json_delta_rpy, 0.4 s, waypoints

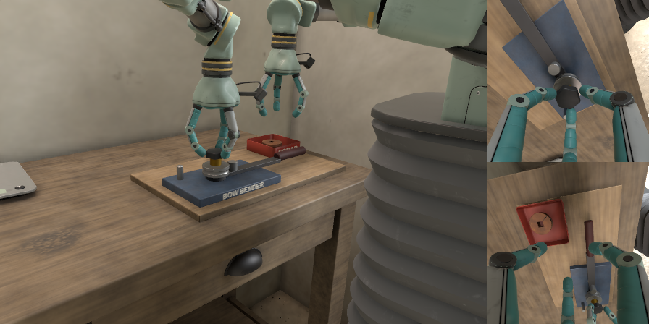R 554 -176 147, 1 1 -100, -68 74 0, 74, tips 0 -45 146, 39 23 147, -39 23 147. L 533 74 99, 0 1 -100, -99 17 1, 41, tips 0 30 146, 20 -17 146, -28 -9 146. Base. Camera -9 635 331, 61 -73 -32, -76 -65 3

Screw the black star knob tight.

{"right": {"position": {"x": 0.4, "y": -0.2, "z": -0.4}, "thumb": {"thumb_x": 0.0, "thumb_y": 0.2, "thumb_z": 0.0}, "index": {"index_x": -0.6, "index_y": -0.1, "index_z": -0.5}, "middle": {"middle_x": 0.2, "middle_y": -0.4, "middle_z": 0.0}}, "left": {"position": {"x": -5.6, "y": 7.3, "z": 50.8}, "rotation": {"roll": 0.1, "pitch": 0.0, "yaw": 0.0}, "grip": 0.45, "thumb": {"thumb_x": 0.0, "thumb_y": 9.7, "thumb_z": -0.1}, "index": {"index_x": 14.6, "index_y": -3.3, "index_z": 0.2}, "middle": {"middle_x": -7.4, "middle_y": -10.0, "middle_z": 0.0}}, "base": {"forward": -0.2, "left": 0.0, "turn_left": 0.0}}
